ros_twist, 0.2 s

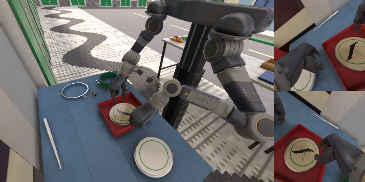R 413 -38 95, -2 15 -99, 100 6 -1, 15, tips 15 26 124, 15 70 125, 6 43 72, -10 40 64, -21 39 58. L 411 145 94, -1 -14 -99, -100 3 0, 16, tips 15 -25 124, 15 -68 125, 6 -43 74, -10 -40 66, -22 -39 60. Base. Camera 633 425 577, -45 -62 -64, -84 54 7

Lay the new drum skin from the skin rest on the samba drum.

right_twist: {linear: {x: 0.009, y: 0.223, z: -0.001}, angular: {x: 0.01, y: -0.02, z: 0.01}}
right_gripper: {position: 0.015}
right_thumb: {thumb_x: 0.000, thumb_y: 0.000, thumb_z: 0.000}
right_index: {index_x: 0.000, index_y: 0.000, index_z: 0.000}
right_middle: {middle_x: 0.000, middle_y: 0.000, middle_z: 0.000}
right_ring: {ring_x: 0.000, ring_y: 0.000, ring_z: 0.000}
right_little: {little_x: 0.000, little_y: 0.000, little_z: 0.000}
left_twist: {linear: {x: 0.009, y: 0.232, z: -0.002}, angular: {x: -0.05, y: 0.02, z: -0.04}}
left_gripper: {position: 0.015}
left_thumb: {thumb_x: 0.000, thumb_y: 0.000, thumb_z: 0.000}
left_index: {index_x: 0.000, index_y: 0.000, index_z: 0.000}
left_middle: {middle_x: 0.000, middle_y: 0.000, middle_z: 0.000}
left_ring: {ring_x: 0.000, ring_y: 0.000, ring_z: 0.000}
left_little: {little_x: 0.000, little_y: 0.000, little_z: 0.000}
cmd_vel: {linear: {x: 0.000, y: 0.000}, angular: {z: 0.00}}
